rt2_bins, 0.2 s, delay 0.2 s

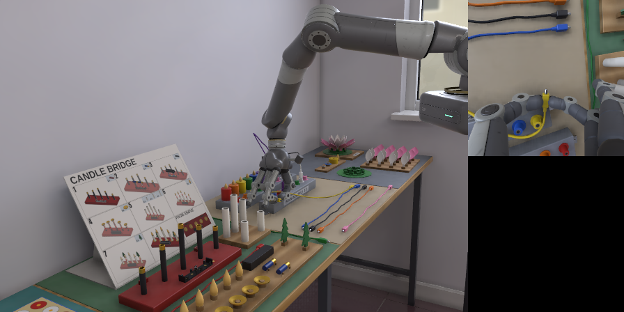R 517 -314 48, 6 26 -96, 78 59 21, 7, tips 0 -17 157, 30 95 176, 0 14 159, -30 107 171. Base. Camera 798 1182 570, -9 -97 -23, -99 10 -4

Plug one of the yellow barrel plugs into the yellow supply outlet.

0 128 128 124 132 130 130 255 128 128 128 128 128 128 128 128 128 128 128 128 128 128 128
